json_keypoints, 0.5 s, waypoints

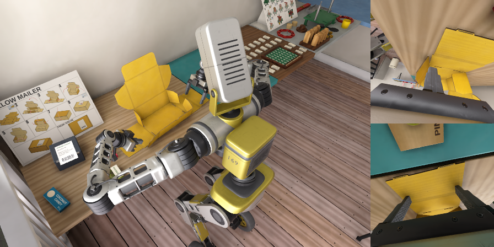R 457 -241 798, -1 43 -90, -100 -2 0, 110. L 373 203 838, 2 -72 -69, 100 2 1, 0. Base. Camera -350 577 1773, 51 -47 -72, -69 -73 -1
{"right": {"points": [457.6, -292.0, 906.0, 521.5, -239.3, 797.6, 391.7, -242.0, 797.5]}, "left": {"points": [370.4, 289.7, 921.1, 383.1, 203.7, 837.8, 363.1, 203.3, 837.7]}, "base": [0.0, 0.0, 0.000]}

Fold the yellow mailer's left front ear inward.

{"right": {"points": [456.8, -291.0, 890.7, 520.6, -239.2, 781.7, 390.7, -241.7, 781.9]}, "left": {"points": [331.7, 255.3, 899.2, 343.2, 164.7, 820.7, 323.3, 165.2, 819.7]}}
